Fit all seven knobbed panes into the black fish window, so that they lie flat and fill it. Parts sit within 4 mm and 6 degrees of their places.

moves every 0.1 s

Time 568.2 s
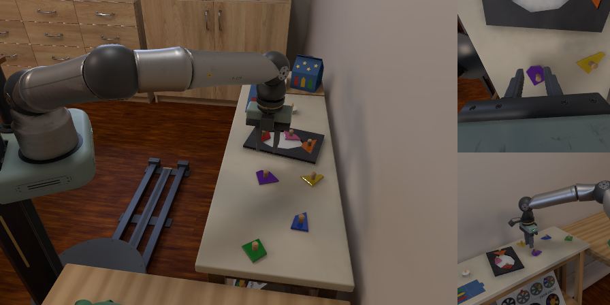C537 R528639437500600500597500474034e451563393

R498512474500506501500
R499513488500503501500
R500509496500501500500
hold
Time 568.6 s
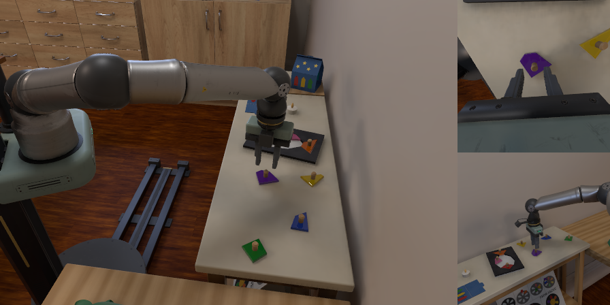C537 R527644430500600500595500469034e449565389

hold
hold
hold
hold
R501505500
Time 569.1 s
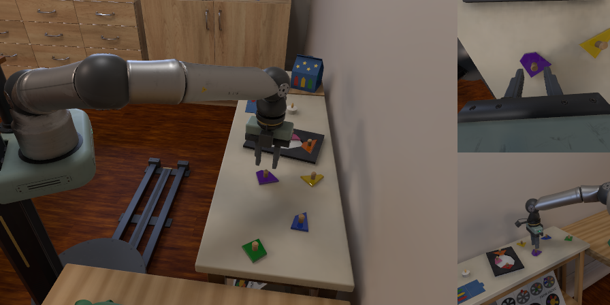C537 R527644430500600500595500469034e449565389

R501511500
R500514499
R500514499
R500513499
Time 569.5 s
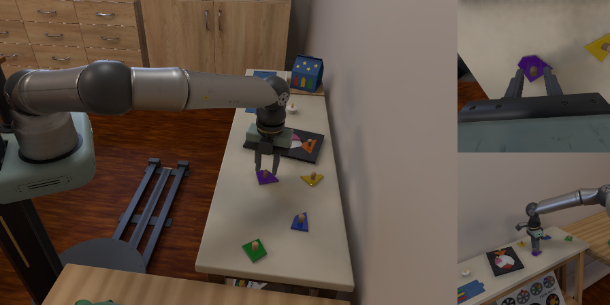C537 R527650430500600500595500469034e450568389

R500510500
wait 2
R500500500
hold
R500500500500500500476
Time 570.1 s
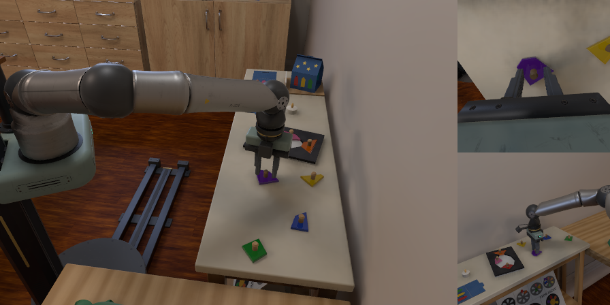C537 R527652430500600500595500469034e450569389

hold
hold
hold
R500499500
R500495500500500500496
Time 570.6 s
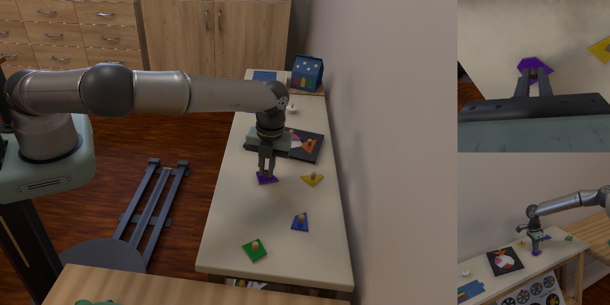C537 R527652430500600500595500469013e450569389

R500489500500502500500
R501482501500511500500
R502478503500521500500
R507477511500528500500
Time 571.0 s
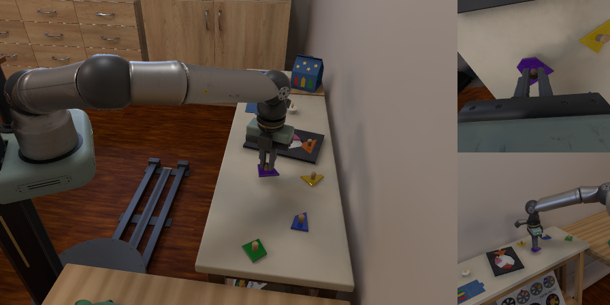C537 R528645430500600500588500453013e449564390

R512478518500533500500
R517486527500536500500
R521493532500538500500
R523499534500539500500
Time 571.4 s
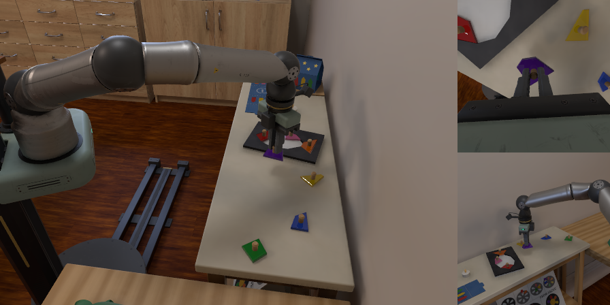C537 R535638441500600500552500414013e455561402

R522500534500539500500
R521500534500539500500
R522500534500539499500
R522501533500539499500
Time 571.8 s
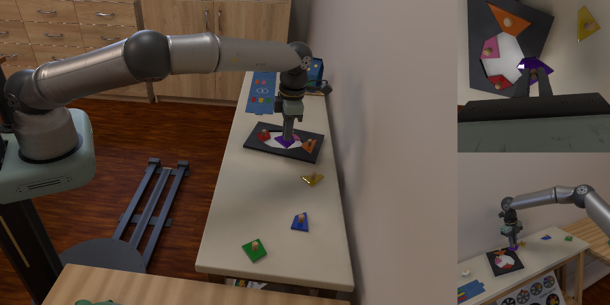C537 R545638456500600500494500400013e464564418

R520503531500537500500
R515506524500529500500
R511507516499521499500
R505507507500511499500
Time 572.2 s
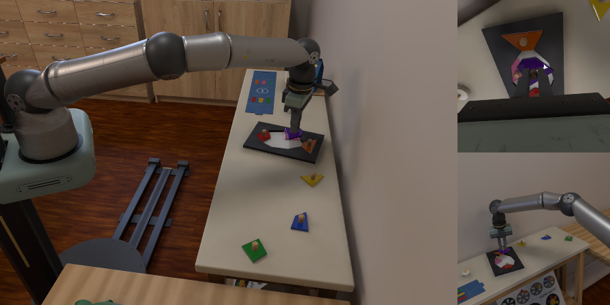C537 R552640467500600499451500413013e469570432

R502506503
R500504499
R500503500500500500500
hold
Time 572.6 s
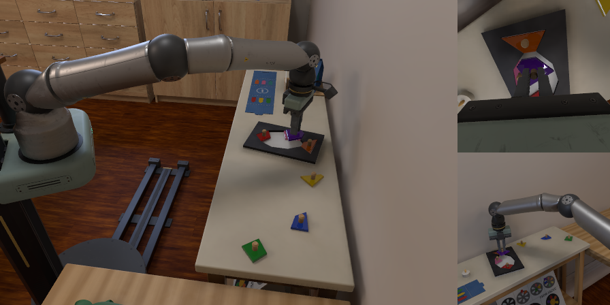C537 R552642468501600500449500414013e470571432

hold
hold
R500506499
R500511499500500501500
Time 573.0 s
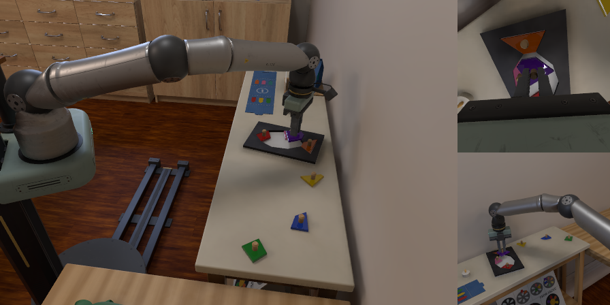C537 R552644467500600500449500414013e470571432

R500513499
R500511500
R500509500
R500508500
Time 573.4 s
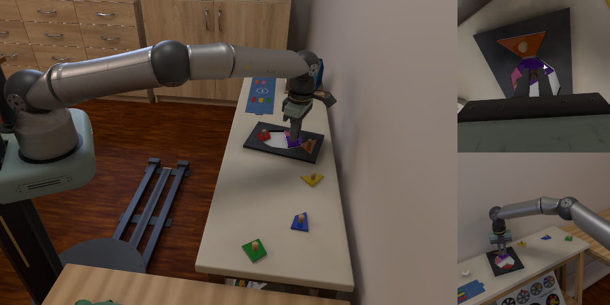C537 R552649467500600500448500414013e470574432

R500506499
R501504499
R501502500
R501502500500500500512
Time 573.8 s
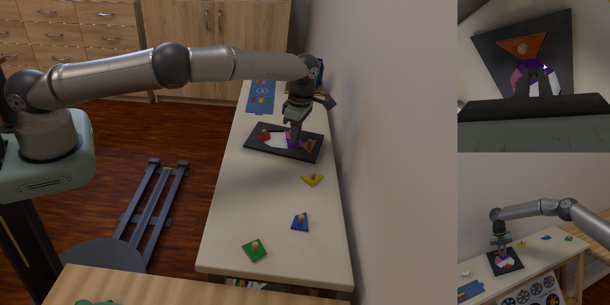C537 R552650467500600500449500414016e471575432

hold
hold
hold
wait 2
R500494500
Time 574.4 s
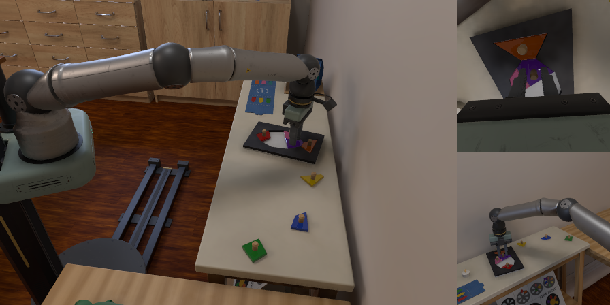C537 R552650467500600500449500414025e471575432

R500487499500500500509
R501478496
R501474491499500499500
R503477480499499498500
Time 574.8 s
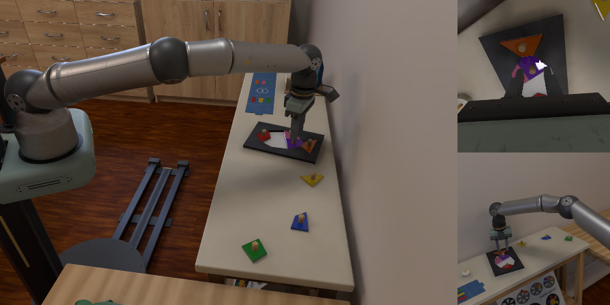C537 R553642465501600499448500414034e470571431

R505485468
R508493459499499499500
R508498455499498498500
R508501453499498498500
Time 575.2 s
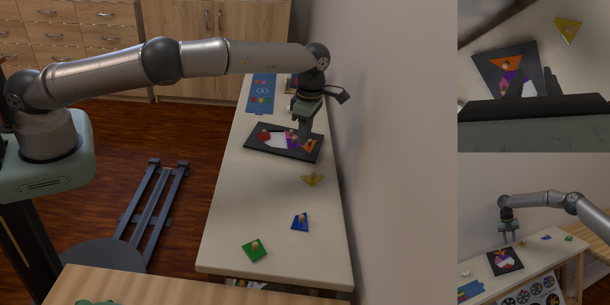C537 R556638448503600498451500413034e468570424

R508502454499499498500
R507506459499499498500
R506510464
R504513478499499499500
